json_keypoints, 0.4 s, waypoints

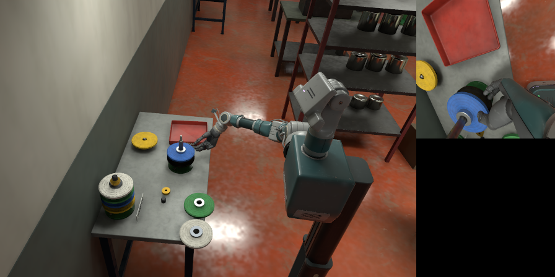R 478 -561 118, 78 56 -28, -10 -33 -94, 40, tips 16 29 124, 21 85 126, 3 81 125, -10 40 66, -21 39 60. Base. Camera 321 766 1246, 6 -78 -63, -99 -12 6
{"arm": {"points": [384.4, -628.3, 151.5, 480.8, -551.0, 146.3, 474.9, -570.4, 90.3], "thumb": [15.5, 28.8, 124.0], "index": [21.0, 85.3, 125.7], "middle": [3.5, 81.4, 125.5], "ring": [-9.8, 40.5, 66.1], "little": [-21.5, 38.8, 59.8]}, "base": [0.0, 0.0, 0.000]}

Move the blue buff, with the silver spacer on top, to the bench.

{"arm": {"points": [397.4, -615.8, 153.1, 493.8, -538.5, 147.9, 487.9, -557.9, 91.9], "thumb": [15.5, 28.1, 123.2], "index": [20.9, 85.2, 125.6], "little": [-21.1, 39.3, 59.5]}}
